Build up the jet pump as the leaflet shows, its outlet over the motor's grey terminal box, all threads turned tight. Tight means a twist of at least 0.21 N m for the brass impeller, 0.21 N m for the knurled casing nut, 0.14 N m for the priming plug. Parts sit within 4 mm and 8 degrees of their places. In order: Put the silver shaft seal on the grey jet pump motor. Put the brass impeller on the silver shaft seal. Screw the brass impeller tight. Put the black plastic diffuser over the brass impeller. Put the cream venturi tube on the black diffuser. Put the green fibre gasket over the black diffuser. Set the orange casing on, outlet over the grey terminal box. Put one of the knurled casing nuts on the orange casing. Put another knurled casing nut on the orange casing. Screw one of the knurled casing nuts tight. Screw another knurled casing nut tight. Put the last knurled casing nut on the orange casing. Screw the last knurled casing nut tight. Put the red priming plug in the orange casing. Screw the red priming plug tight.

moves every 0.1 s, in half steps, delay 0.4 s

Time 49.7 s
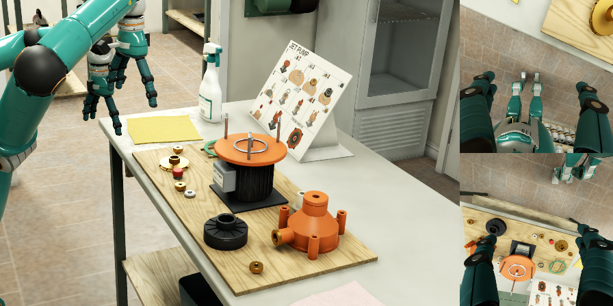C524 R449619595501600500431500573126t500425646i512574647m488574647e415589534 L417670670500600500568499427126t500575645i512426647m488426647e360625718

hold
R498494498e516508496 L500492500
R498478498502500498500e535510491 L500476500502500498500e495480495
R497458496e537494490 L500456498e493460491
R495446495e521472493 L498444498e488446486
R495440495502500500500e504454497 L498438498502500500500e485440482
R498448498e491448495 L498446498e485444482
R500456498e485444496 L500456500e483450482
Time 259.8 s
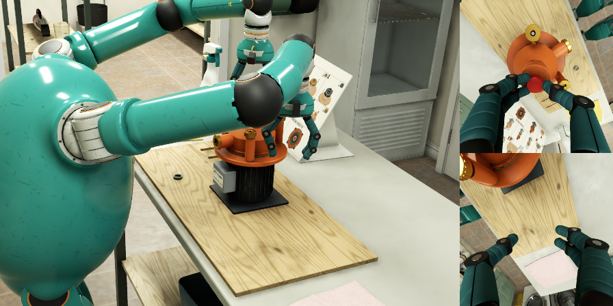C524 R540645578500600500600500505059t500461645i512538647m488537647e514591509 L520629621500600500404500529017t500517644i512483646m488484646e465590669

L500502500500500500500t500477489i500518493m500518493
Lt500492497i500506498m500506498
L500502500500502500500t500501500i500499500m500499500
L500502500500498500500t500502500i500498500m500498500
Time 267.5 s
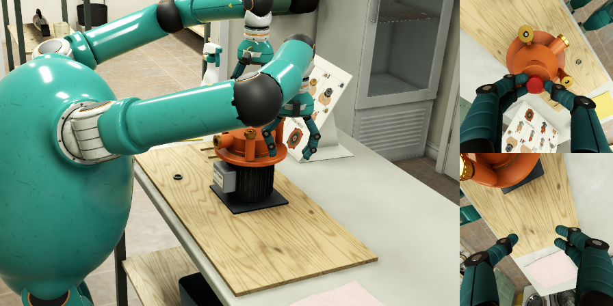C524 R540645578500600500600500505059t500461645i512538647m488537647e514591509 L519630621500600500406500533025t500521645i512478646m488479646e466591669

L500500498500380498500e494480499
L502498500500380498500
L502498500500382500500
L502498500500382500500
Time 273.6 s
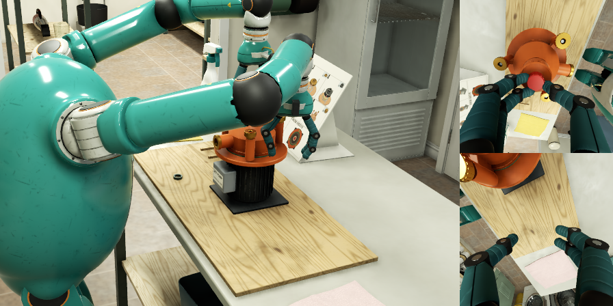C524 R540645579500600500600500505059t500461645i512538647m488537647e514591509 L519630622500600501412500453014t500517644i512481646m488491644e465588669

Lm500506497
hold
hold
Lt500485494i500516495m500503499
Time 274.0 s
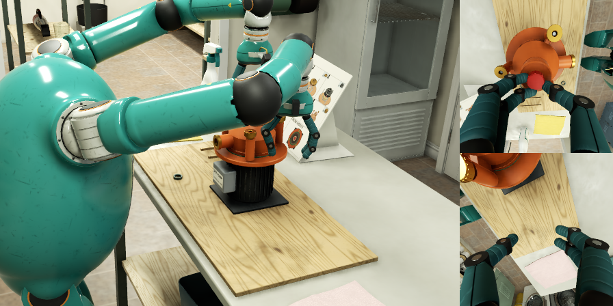C524 R540645579500600500600500505059t500461645i512538647m488537647e514591509 L519631622500600500404500473013t500517644i512480646m488494643e465590670

L505498481498504498500t500501500i500501500m500500499
L505498481500506498500t500501500i500499500m500498500
Lt500502500i500498500m500497500
L504498483498504500500t500503500i500497500m500496500
L504496483t500508500i500492500m500484501
L502480484t500519501i500484500m500472502
L498462486t500519501m500465501e490464485
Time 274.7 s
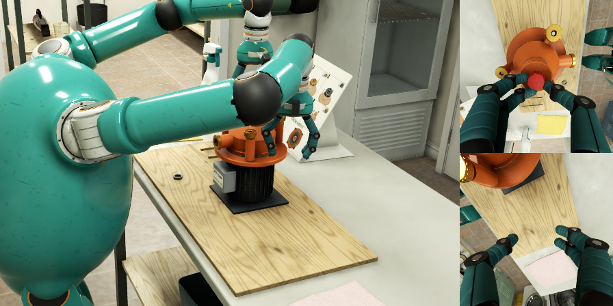C524 R540645579500600500600500505059t500461645i512538647m488537647e514591509 L519630622500600501403500475016t500519644i512479647m488494643e465590669

L479460505t500512501e477456508
L455470523t500504500m500491501e469468537
L427490537m500502501
L406504547
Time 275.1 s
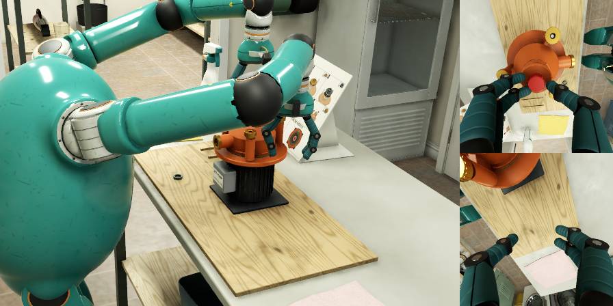C524 R540645578500600500600500505059t500461645i512538647m488537647e514591509 L520629620500600500403500477035t500528645i512471647m488480645e465589668

L396512550
L395514552500498502500
L396516550
L402518547500498502500e427500568
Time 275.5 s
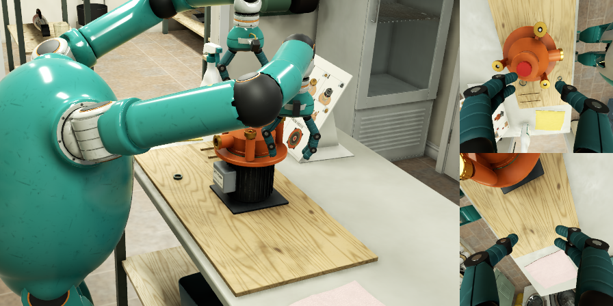C524 R540645578500600500600500505059t500461645i512538647m488537647e514591509 L511623624501600500403501477062t500539645i512462646m488458646e459582675

L425524536
L449528524498498502500
L476524512
L492518503
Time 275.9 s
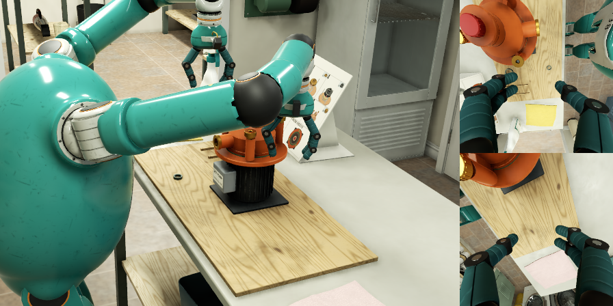C524 R540645578500600500600500505059t500461645i512538647m488537647e514591509 L489625636501600500403501476061t500539645i512462646m488462646e445583694

L500510500
hold
hold
hold
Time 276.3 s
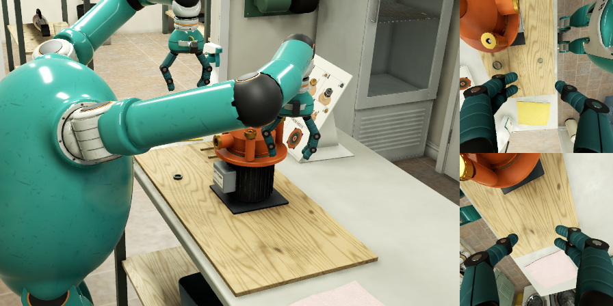C524 R540645578500600500600500505059t500461645i512538647m488537647e514591509 L477630641501600500403501475061t500539645i512462646m488462646e435585703

hold
hold
hold
hold
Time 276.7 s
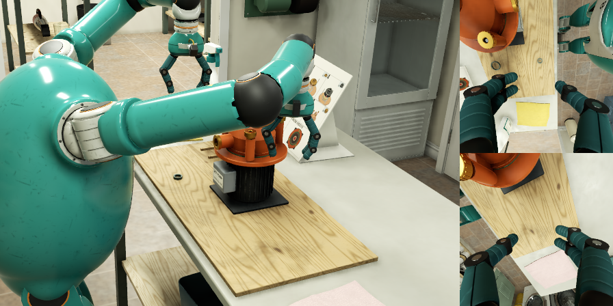C524 R540645578500600500600500505059t500461645i512538647m488537647e514591509 L477632641500600500403500475061t500539645i512462646m488462646e436585703

hold
hold
hold
hold
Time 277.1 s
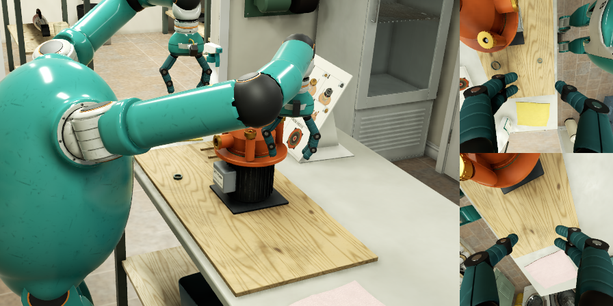C524 R540645578500600500600500505059t500461645i512538647m488537647e514591509 L477632641500600500403500475061t500539645i512462646m488462646e436585703

hold
hold
hold
hold
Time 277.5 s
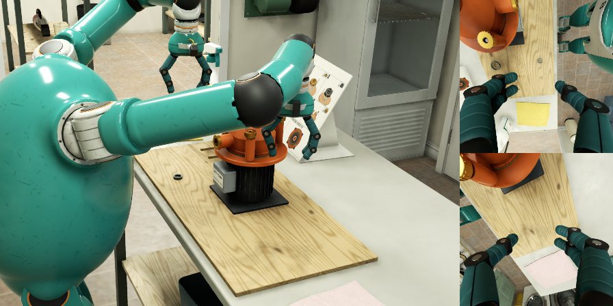C524 R540645578500600500600500505059t500461645i512538647m488537647e514591509 L477632641500600500403500475061t500539645i512462646m488462646e436585703

done
